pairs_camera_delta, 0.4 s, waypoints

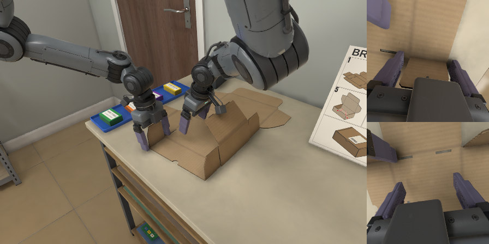R 33 0 902, -16 68 71, 64 -48 60, 94. L -91 56 892, 20 85 50, -66 49 -57, 89. Base. Camera 560, -8 -82 -57

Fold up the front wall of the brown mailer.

R: position x=-3 y=-31 z=-20 | L: position x=+1 y=+6 z=+3 rotation rx=-1.0 ry=-0.3 rz=+0.6 grip=+1 | base forward=+0 left=+0 turn_left=+0.0
